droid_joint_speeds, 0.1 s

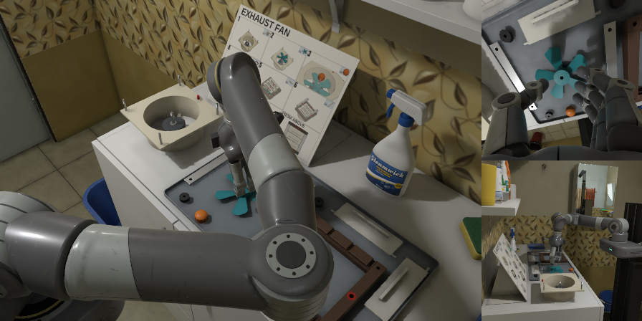R joints 63 89 95 120 -127 112 140, 538 -21 84, 8 0 -100, -49 -87 -4, 49, tips 0 -37 176, 30 35 178, 0 35 178, -30 35 178. Torso joints 782. Camera 26 -464 809, 53 47 -71, 65 -76 -2

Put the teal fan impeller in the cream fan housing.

[0.01, 0.06, -0.09, 0.03, -0.06, -0.07, 0.05, 0.67, 0.000, 0.000, 0.000, 0.000, 0.000, 0.000, 0.000, 0.000, 0.000, 0.000, 0.000, 0.000, -0.002]
